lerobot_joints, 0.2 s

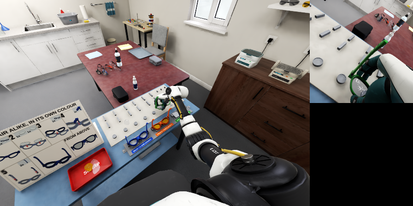R joints 27 18 75 43 -70 -26, 571 -286 66, -1 19 -98, 92 38 6, 39, tips 15 20 124, 24 74 125, 6 74 125, -10 42 56, -22 42 51. Torso joints 462. Base. Head -23 47. Camera 65 -36 714, 63 -26 -73, -39 -92 0
{"j1.pos": 27.0, "j2.pos": 18.1, "j3.pos": 75.3, "j4.pos": 42.9, "j5.pos": -70.4, "j6.pos": -25.8, "grip.pos": 41, "thumb_x.pos": 15.0, "thumb_y.pos": 19.8, "thumb_z.pos": 124.2, "index_x.pos": 23.6, "index_y.pos": 74.0, "index_z.pos": 125.2, "middle_x.pos": 6.4, "middle_y.pos": 73.5, "middle_z.pos": 125.4, "ring_x.pos": -10.0, "ring_y.pos": 42.0, "ring_z.pos": 56.2, "little_x.pos": -21.9, "little_y.pos": 41.6, "little_z.pos": 50.9, "t1.pos": 462.4, "forward.pos": 0.0, "left.pos": 0.0, "turn_left.pos": 0.0, "pan.pos": -22.9, "tilt.pos": 47.1}

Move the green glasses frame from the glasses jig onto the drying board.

{"j1.pos": 24.6, "j2.pos": 13.2, "j3.pos": 79.4, "j4.pos": 37.1, "j5.pos": -70.6, "j6.pos": -23.2, "grip.pos": 25, "thumb_x.pos": 16.1, "thumb_y.pos": 37.3, "thumb_z.pos": 120.4, "index_x.pos": 22.6, "index_y.pos": 64.2, "index_z.pos": 123.5, "middle_x.pos": 6.0, "middle_y.pos": 64.7, "middle_z.pos": 122.3, "ring_x.pos": -10.4, "ring_y.pos": 41.5, "ring_z.pos": 56.9, "little_x.pos": -21.7, "little_y.pos": 41.5, "little_z.pos": 50.7, "t1.pos": 462.4, "forward.pos": 0.0, "left.pos": 0.1, "turn_left.pos": 0.0, "pan.pos": -22.9, "tilt.pos": 47.1}
